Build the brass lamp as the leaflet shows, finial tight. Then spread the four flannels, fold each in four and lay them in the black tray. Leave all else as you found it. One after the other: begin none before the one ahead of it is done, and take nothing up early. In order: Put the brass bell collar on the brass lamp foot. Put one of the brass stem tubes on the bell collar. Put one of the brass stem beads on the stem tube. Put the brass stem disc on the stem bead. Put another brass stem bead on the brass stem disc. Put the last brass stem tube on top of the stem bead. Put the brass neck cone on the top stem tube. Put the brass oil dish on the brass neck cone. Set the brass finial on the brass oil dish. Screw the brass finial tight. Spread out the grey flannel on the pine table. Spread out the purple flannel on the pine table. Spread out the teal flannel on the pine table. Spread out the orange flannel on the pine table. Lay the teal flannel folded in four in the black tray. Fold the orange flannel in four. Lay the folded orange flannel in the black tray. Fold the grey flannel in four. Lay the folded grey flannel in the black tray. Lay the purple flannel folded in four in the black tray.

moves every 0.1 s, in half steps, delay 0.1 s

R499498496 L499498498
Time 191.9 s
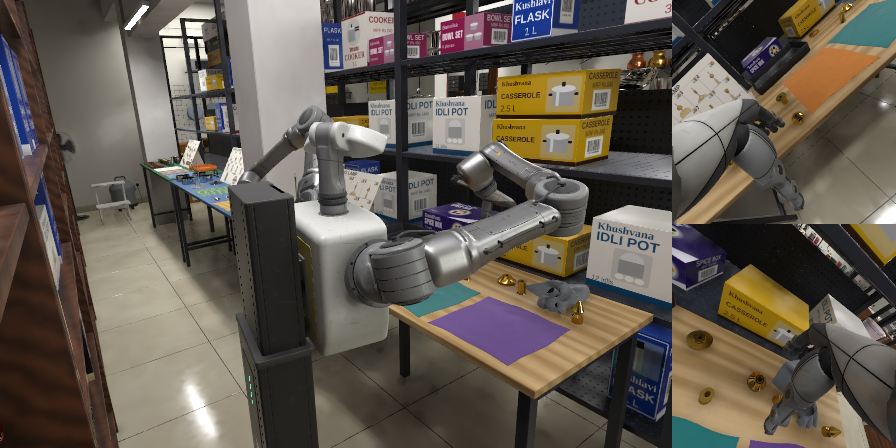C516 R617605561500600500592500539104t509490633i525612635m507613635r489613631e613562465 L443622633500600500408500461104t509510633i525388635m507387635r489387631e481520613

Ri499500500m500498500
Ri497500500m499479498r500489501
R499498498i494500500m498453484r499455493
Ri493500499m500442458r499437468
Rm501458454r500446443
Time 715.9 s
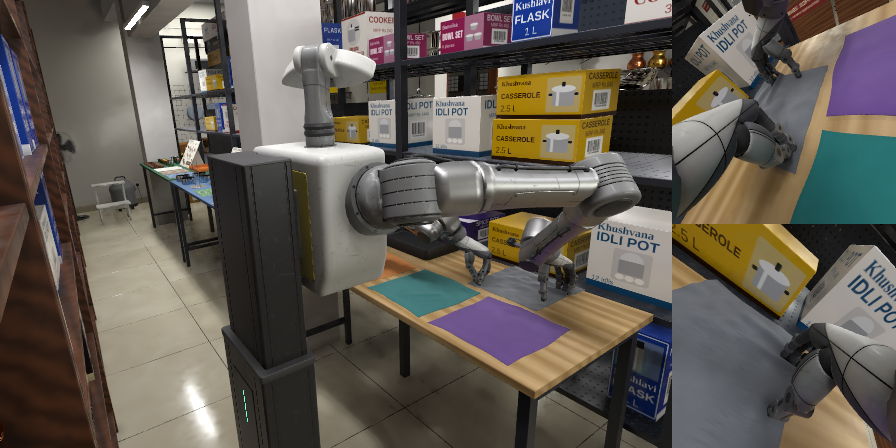C516 R652646537501600500586499552074t511506634i525596636m507596635r489590631e623548448 L605646564501600500402501521000t519447632i528444636m507453633r489449632e504574610

L500472500t504469481
L500470500t504469482
L500480500t504469482
Lt499507502i498502499m499492503r500496500
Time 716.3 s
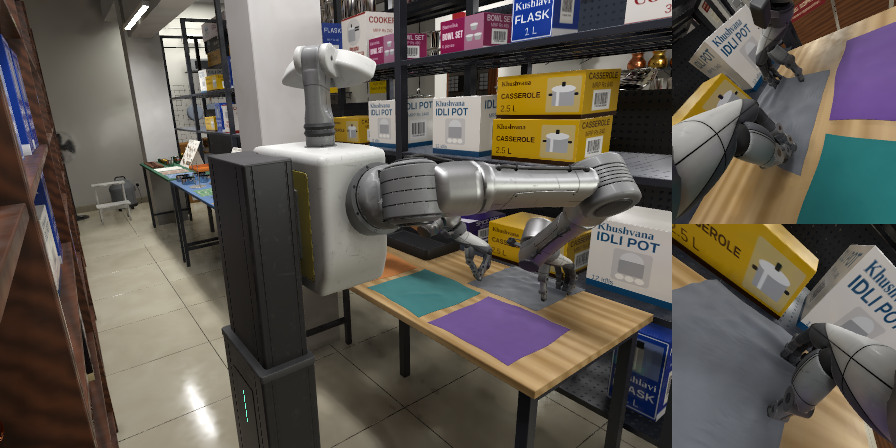C516 R652646537501600500586499552074t511506634i525596636m507596635r489590631e623548448 L605641564501600500402501521000t519447632i528444636m507453633r489449632e504570611

Lt499508502i498500500
Lm499492503
Lt501497498i498507498m499496502
Lt500500499i499506498m500496502
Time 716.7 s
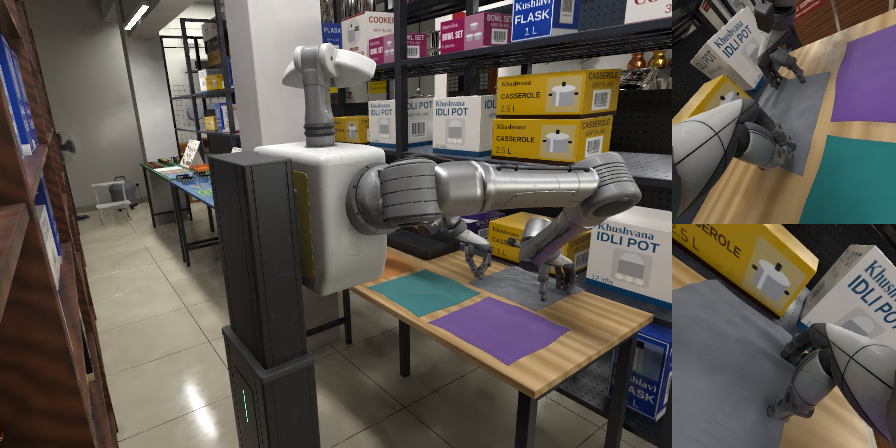C516 R652646537501600500586499552074t511506634i525596636m507596635r489590631e623548448 L605641565500600500402500521000t519450633i527442637m506450633r489445632e504570611

L499498498t500502500i499504499m500496502
L500498496
Lt500501500
Li499502499
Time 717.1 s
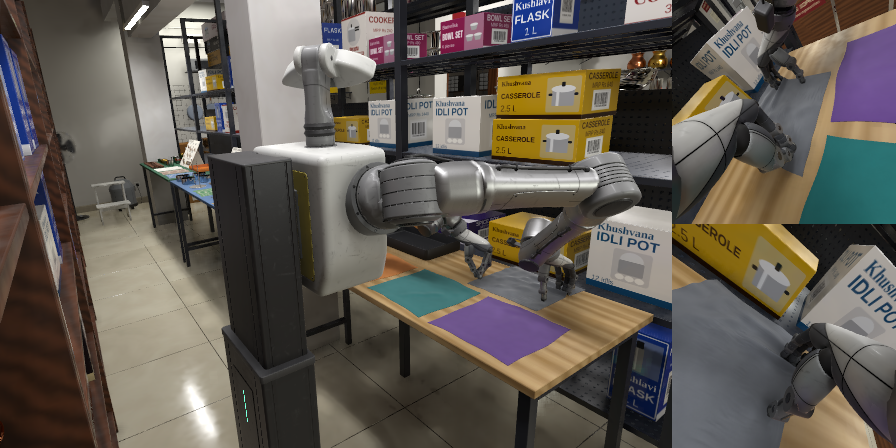C516 R652646537501600500586499552074t511506634i525596636m507596635r489590631e624548448 L605641564500600500402500521000t518451632i527443637m505449634r489445632e504570611

hold
hold
L503500501500496500500t499503500i502494502m500495502r500497500
L508500503500492500500t497519502i504482504m500482503r500485502
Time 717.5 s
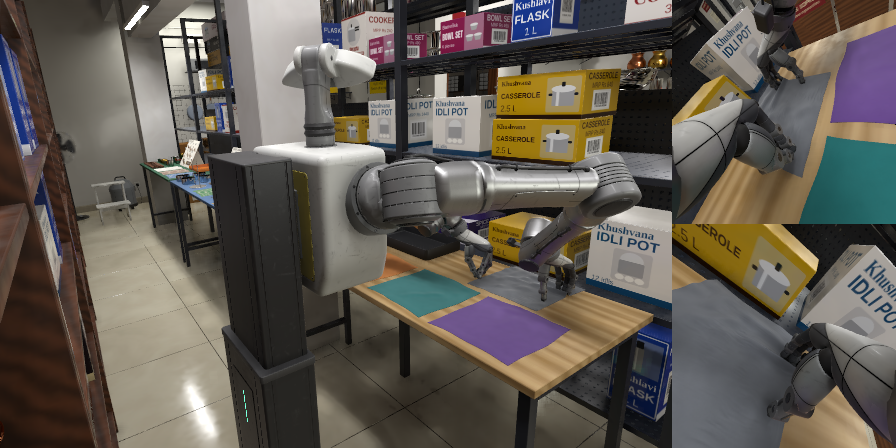C516 R652646537501600500586499552074t511506634i525596636m507596635r489590631e624548448 L605641564500600500402500521000t518454633i526445636m506447635r489445632e504571611

L512498508500488500500t494538501i502462503m500464502r500465502
L514498509500482500500t493542500i500463501m500463500r500463500
L516498509500482500500i500472497r500475498
L516500509502482499500t498513499i497486497m500486498r500488498
